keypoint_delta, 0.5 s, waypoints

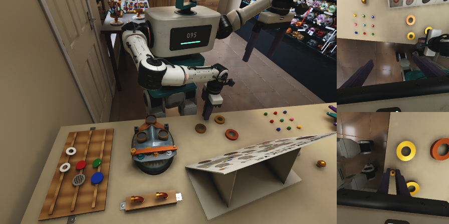R 220 594 577, 0 100 0, 16 0 -99, 17. L 404 296 662, 0 100 0, -93 0 -38, 128. Base. Camera 610, 3 70 71, 100 -4 0

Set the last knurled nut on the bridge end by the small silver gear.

R482444477498501494504501505 B500500500
